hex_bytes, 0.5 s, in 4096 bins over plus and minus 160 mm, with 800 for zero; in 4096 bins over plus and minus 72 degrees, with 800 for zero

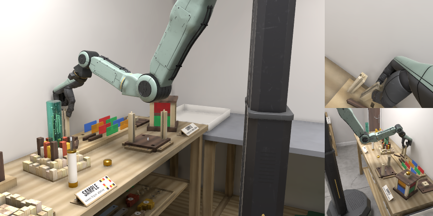R -411 341 1436, 0 100 0, -90 0 44, 7, tips 19 37 148, 21 72 150, 8 53 85, -13 48 76. Base. Camera 467, 0 21 98, 100 -1 0

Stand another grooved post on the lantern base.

7A160044D7F680198FFFF8008008008027E880A8018037BE80080F7C1800800800
